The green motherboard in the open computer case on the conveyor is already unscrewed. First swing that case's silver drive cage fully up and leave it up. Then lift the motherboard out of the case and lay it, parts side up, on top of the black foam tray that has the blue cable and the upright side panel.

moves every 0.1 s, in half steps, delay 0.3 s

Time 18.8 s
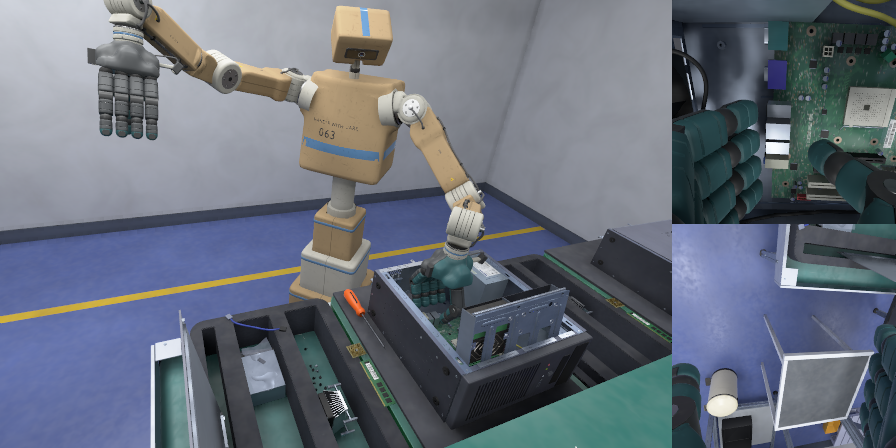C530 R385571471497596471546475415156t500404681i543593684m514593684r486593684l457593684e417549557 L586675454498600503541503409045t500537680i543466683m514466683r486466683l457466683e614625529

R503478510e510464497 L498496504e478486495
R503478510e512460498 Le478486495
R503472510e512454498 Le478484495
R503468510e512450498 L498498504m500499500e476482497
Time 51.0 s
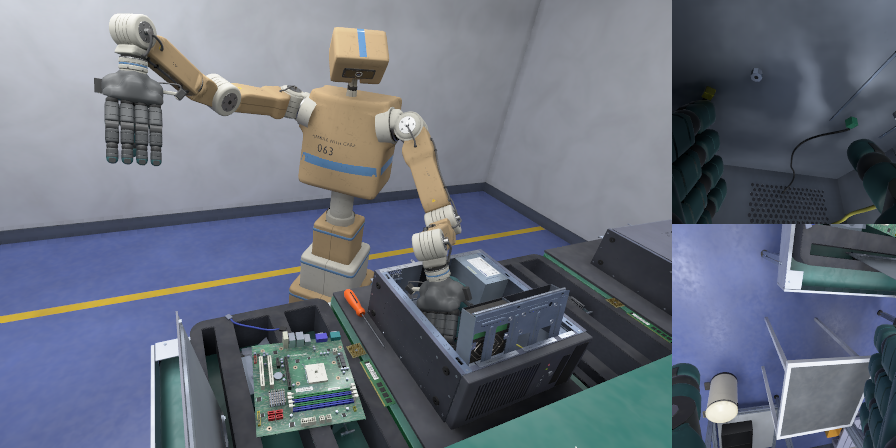C530 R386587471497596471546475415156t500404681i543593684m514593684r486593684l457593684e416566556 L594682430538586467569497572123t500575681i543427684m514427684r486427684l457427684e600646525

L504446506496502500500
L505432515492502499500
L502424531488502497500
L498420547487504499500
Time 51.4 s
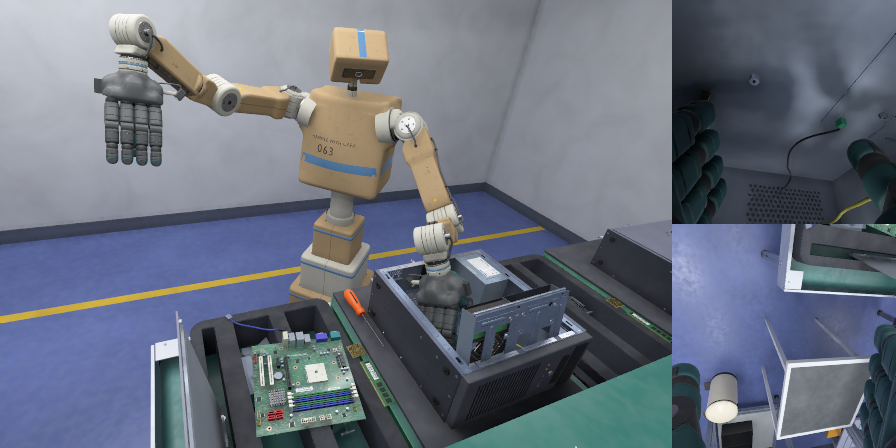C530 R386587471497596471546475415156t500404681i543593684m514593684r486593684l457593684e416566556 L594676431536587468570498571123t500575681i543427684m514427684r486427684l457427684e603644524

L493420560488506504500
L486420566490508509500
L479420567495510513500
L476420570496512516500
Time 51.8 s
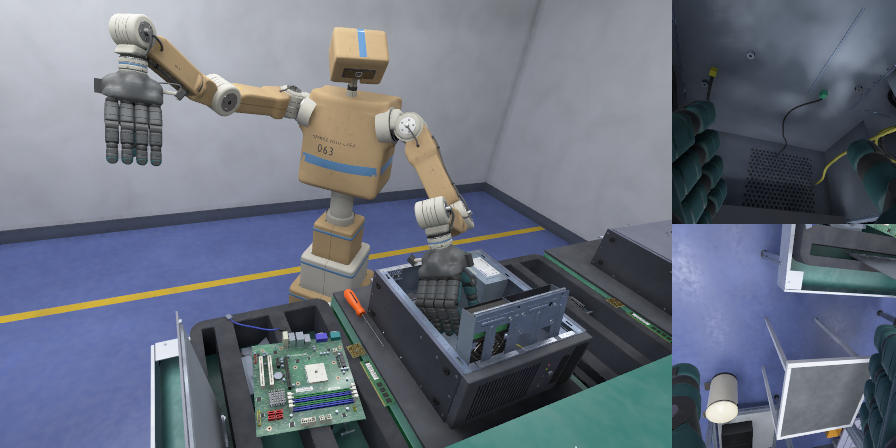C530 R386587471497596471546475415156t500404681i543593684m514593684r486593684l457593684e416566557 L593660440534584458573505569123t500575681i543427684m514427684r486427684l457427684e613641528

L474424569498514516500
L476430566500512515500
L481444553502510512500
L487460538501506509500
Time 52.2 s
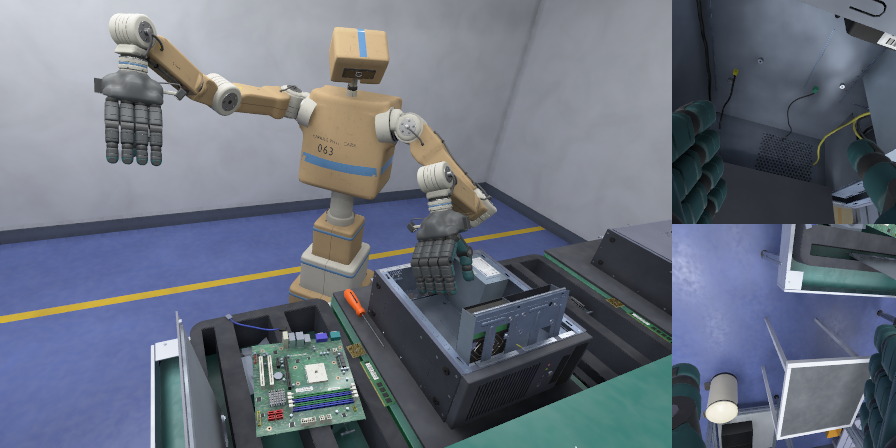C530 R386587471497596471546475415156t500404681i543593684m514593684r486593684l457593684e416566556 L588644454522584451578516561123t500575681i543427684m514427684r486427684l457427684e630627531

L494478519
hold
L501496503
hold
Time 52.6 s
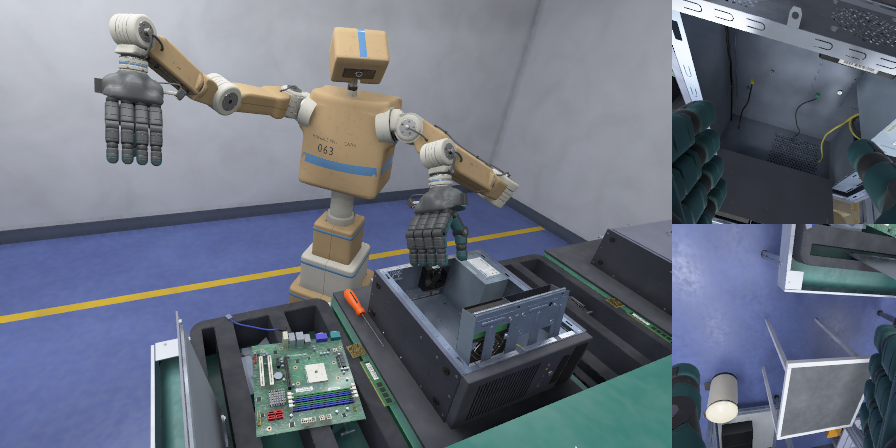C530 R386587472497596471546475415156t500404681i543593684m514593684r486593684l457593684e416566556 L584636461515585449579521557123t500575681i543427684m514427684r486427684l457427684e639613533

hold
hold
hold
hold
hold
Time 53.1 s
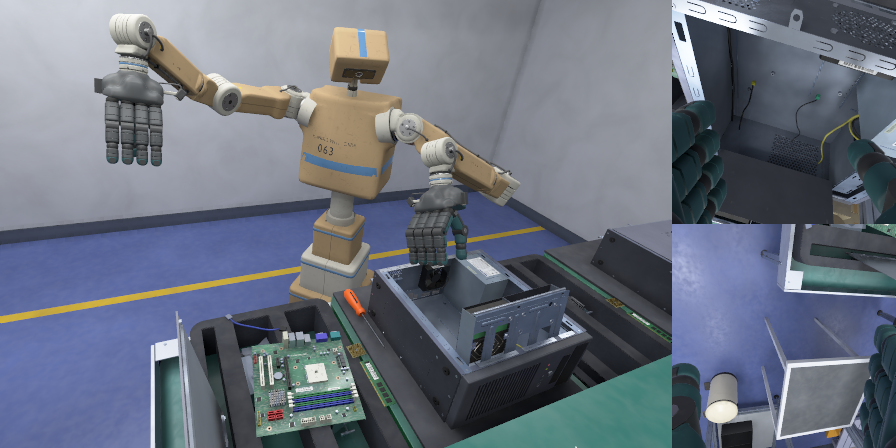C530 R386587471497596471546475415156t500404681i543593684m514593684r486593684l457593684e416566556 L584636461514585450579520557123t500575681i543427684m514427684r486427684l457427684e639613533

hold
hold
hold
hold
